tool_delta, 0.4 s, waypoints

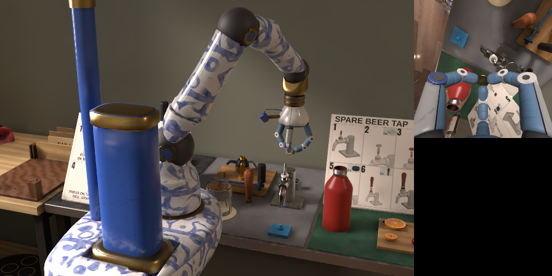R 249 573 1470, 0 100 -1, 37 1 93, 17, tips 0 -18 132, 14 8 132, -13 8 131. Base. Camera 786, 0 34 94, 100 1 0

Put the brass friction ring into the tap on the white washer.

R521523536499500493485t500502498i497498498m502499499 B500500500
